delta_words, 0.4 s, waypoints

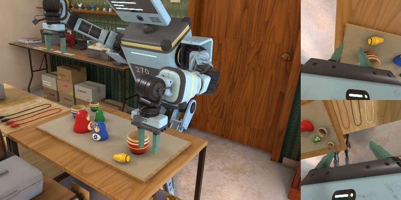R -455 244 1308, 0 100 0, -80 0 61, 110. L 8 455 764, 0 100 0, -80 0 60, 46. Base. Camera 551, 1 35 94, 100 -3 0

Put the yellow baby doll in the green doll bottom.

L left 26 up 3 away 10 tipnear 8 ccw 26 tipright 2 open 3 B500500500
